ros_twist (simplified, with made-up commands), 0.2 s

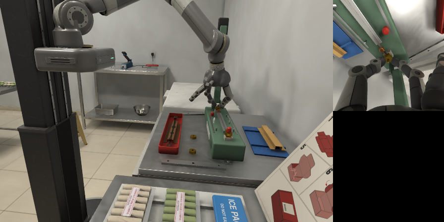R 644 153 104, 16 27 -95, -85 52 1, 14, tips 0 -20 176, 30 124 157, 0 18 178, -30 125 157. Base. Camera 499 -794 366, -10 94 -32, 99 11 3

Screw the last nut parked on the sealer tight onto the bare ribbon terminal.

twist: {linear: {x: -0.002, y: 0.003, z: 0.011}, angular: {x: -0.02, y: 0.02, z: -1.36}}
gripper: {position: 0.019}
thumb: {thumb_x: 0.000, thumb_y: -0.022, thumb_z: -0.001}
index: {index_x: 0.000, index_y: 0.000, index_z: 0.000}
middle: {middle_x: 0.000, middle_y: 0.018, middle_z: 0.000}
ring: {ring_x: 0.000, ring_y: 0.000, ring_z: 0.000}
cmd_vel: {linear: {x: 0.000, y: 0.000}, angular: {z: 0.00}}
